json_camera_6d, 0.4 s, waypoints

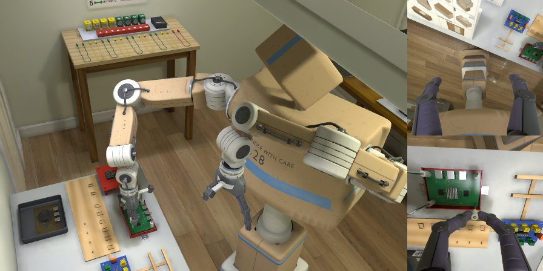R -257 299 1505, -4 78 63, 40 59 -70, 7, tips 0 -13 146, 0 11 146. L 62 203 1132, -5 78 62, -74 -45 50, 126, tips 0 75 146, 0 -74 147. Base. Camera 2095, 5 -78 -62
{"right": {"position": [-0.257, 0.299, 1.505], "rotation": [0.914, -0.224, 0.339, 0.404, 0.590, -0.699], "gripper": 0.007, "thumb": [0.000, -0.013, 0.146], "index": [0.000, 0.011, 0.146]}, "left": {"position": [0.062, 0.203, 1.132], "rotation": [-0.671, 0.438, -0.598, -0.740, -0.448, 0.502], "gripper": 0.126, "thumb": [0.000, 0.075, 0.146], "index": [0.000, -0.074, 0.147]}, "base": [0.000, 0.000, 0.000]}

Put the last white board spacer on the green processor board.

{"right": {"position": [-0.257, 0.306, 1.510], "rotation": [0.914, -0.223, 0.340, 0.404, 0.590, -0.699], "gripper": 0.000, "thumb": [0.000, -0.002, 0.142], "index": [0.000, -0.004, 0.139]}, "left": {"position": [0.062, 0.203, 1.132], "rotation": [-0.671, 0.437, -0.599, -0.740, -0.448, 0.502], "gripper": 0.126, "thumb": [0.000, 0.075, 0.146], "index": [0.000, -0.074, 0.147]}, "base": [0.000, 0.000, 0.000]}
